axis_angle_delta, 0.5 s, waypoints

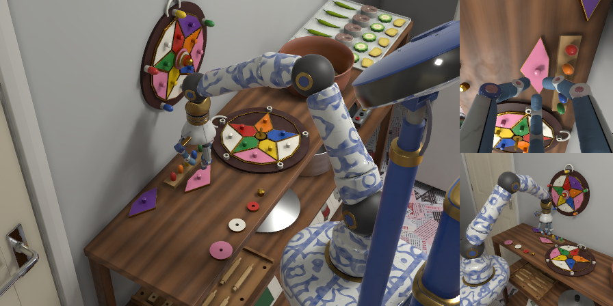R 552 44 913, -1 0 -100, 94 -35 -1, 22, tips 0 -19 147, 17 9 147, -16 10 146. Base. Camera -392 997 2179, 48 -55 -68, -75 -66 0

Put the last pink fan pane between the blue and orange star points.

position: 0.3 0.5 0.0; rotation: 0.72 -0.60 -0.36 0.5; gripper: 2.1; thumb: 0.0 0.0 -0.1; index: 0.0 0.0 -0.1; middle: 0.0 0.0 0.0
base: 0.0 0.0 0.0
